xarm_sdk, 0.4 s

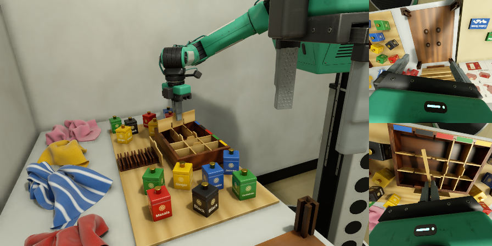R 508 -72 900, 1 0 -100, -58 82 -1, 3. L 384 528 1100, 0 0 -100, 0 100 0, 110. Base. Camera 527 753 1187, -5 -93 -35, -100 7 -6
right.set_servo_cartesian([508.0, -72.3, 900.0, -179.6, 0.3, -144.7])
right.set_gripper_position(26)
left.set_servo_cartesian([384.4, 527.7, 1100.1, -179.9, -0.1, 179.9])
left.set_gripper_position(850)
base.move(0.0, 0.0, 0.0)

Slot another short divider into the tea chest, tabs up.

right.set_servo_cartesian([481.5, -84.9, 892.7, -179.8, 0.2, -161.8])
right.set_gripper_position(2)
left.set_servo_cartesian([384.5, 527.8, 1100.0, -180.0, 0.0, 179.9])
